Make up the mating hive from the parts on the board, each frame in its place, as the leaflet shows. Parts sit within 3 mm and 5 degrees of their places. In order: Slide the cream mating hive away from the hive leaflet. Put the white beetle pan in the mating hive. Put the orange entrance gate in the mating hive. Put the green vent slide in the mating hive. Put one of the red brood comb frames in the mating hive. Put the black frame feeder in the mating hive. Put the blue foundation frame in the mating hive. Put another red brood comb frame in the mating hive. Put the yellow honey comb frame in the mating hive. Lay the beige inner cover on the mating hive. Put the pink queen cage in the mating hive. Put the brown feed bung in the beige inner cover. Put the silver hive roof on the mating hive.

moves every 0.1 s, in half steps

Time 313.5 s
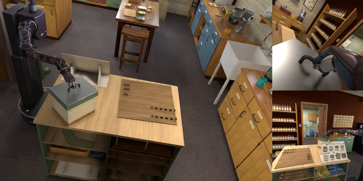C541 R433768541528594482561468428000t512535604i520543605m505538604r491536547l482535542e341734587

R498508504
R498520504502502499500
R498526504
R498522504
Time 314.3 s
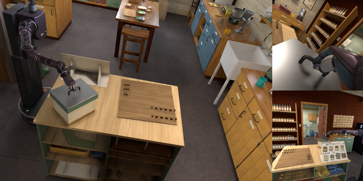C541 R433775541529594483561468427000t512535604i520543605m505538604r491536547l482535542e341736587

R497496502
hold
Rt497515494m499493496
R498498504t498508497i499497499m500496498
Rt499500500i500499500m499500500
Rt499498500i500502500m499502500
Rt499496500i500504500m500504500
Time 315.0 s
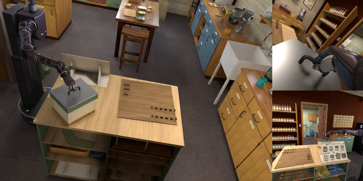C541 R433775541529594483561468427000t513534605i520544605m505539604r491536547l482535542e342736587

Rt499490500i500510500m500514501r500500501l500500501
Rt499485500i500516500m500517501r501497503l501498504
Ri500513500m500515500r500498505l500499503
Rm500510500r500499503l501498503
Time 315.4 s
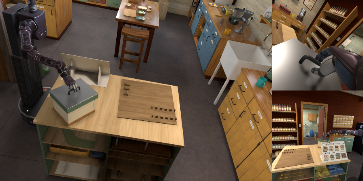C541 R433775542529594483561468427023t512521605i520558605m505555605r492534550l482533545e342736587

Rr500500502l500500504
Rr500500502
hold
Rr500500502
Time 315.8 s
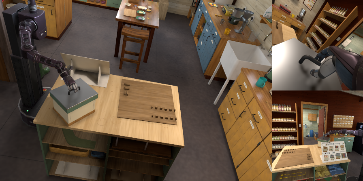C541 R433775541529594483561468427030t512518604i520561605m505560605r492534553l482533549e342736587

R498488504r500500502l501500501
R498470504e496480498
R485452514r500500502e478476492
R466444534
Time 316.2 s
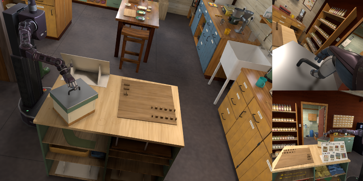C541 R432771542529594483561468427030t512518604i520561605m505560605r492534555l482533550e340734586

R448444553
R436446565
R433448567
R436450568
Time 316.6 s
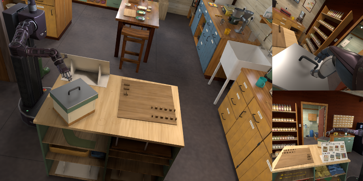C541 R419758555529594482560468427030t512518604i520561605m505560605r492534556l482533550e326731582

R446458557
R457468546
R474480528
R489490516
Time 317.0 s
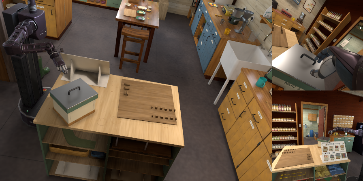C541 R411753562529594482560468427030t512518604i520561605m505560605r492534556l482533550e317730581

hold
hold
hold
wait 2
R501500502
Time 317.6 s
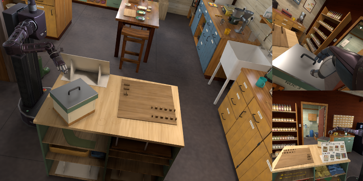C541 R411753562529594483561468427030t512518604i520561605m505560605r492534556l482533550e317729581

hold
hold
hold
hold
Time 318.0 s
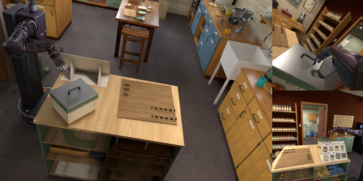C541 R412753562529594483561468427030t512518604i520561605m505560605r492534556l482533550e317730581

hold
hold
hold
hold
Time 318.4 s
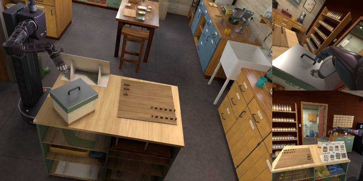C541 R412753562529594483561468427030t512518604i520561605m505560605r492534556l482533550e317730581

done
